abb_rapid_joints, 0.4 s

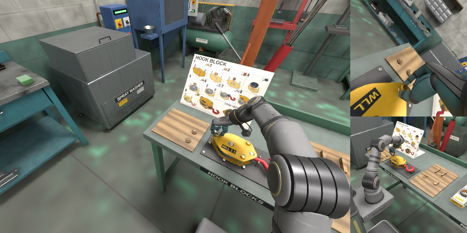R joints -29 32 -12 81 47 66 -95, 471 271 67, 0 0 -100, -10 99 0, 7, tips 12 24 104, 14 51 106, 5 36 61. Torso joints 484. Base. Camera 10 203 590, 61 38 -70, 53 -85 0
MoveAbsJ [-29.5,31.9,-12.0,80.7,47.0,66.4,-95.3], vmax, fine, tool0;
g_MoveTo 7.4;
Set_thumb [12.1,23.7,104.4];
Set_index [13.7,51.1,105.7];
Set_middle [5.5,36.3,61.4];
Set_torso [483.7];
Set_base [0.0,0.0,0.0];

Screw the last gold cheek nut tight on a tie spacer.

MoveAbsJ [-53.0,16.6,-26.8,104.6,30.8,27.0,-33.2], vmax, fine, tool0;
g_MoveTo 0.0;
Set_thumb [14.5,40.1,99.4];
Set_index [16.1,33.8,98.7];
Set_middle [5.5,36.4,57.2];
Set_base [0.1,-0.1,0.0];
